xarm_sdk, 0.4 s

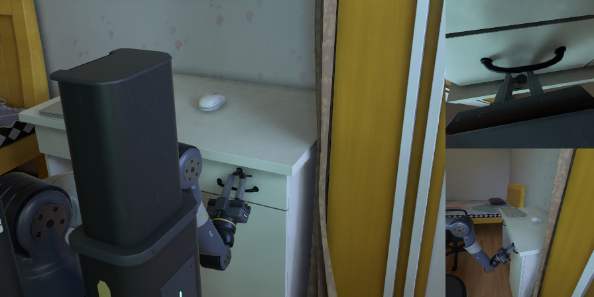R 21 -658 672, 10 -80 59, 98 -2 -20, 29. Camera -570 472 1349, 44 -79 -42, -88 -47 -4
arm.set_servo_cartesian([20.9, -657.5, 672.3, -18.8, 51.5, -106.3])
arm.set_gripper_position(223)

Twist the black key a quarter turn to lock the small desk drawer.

arm.set_servo_cartesian([19.3, -616.7, 652.1, -12.5, 57.7, -101.9])
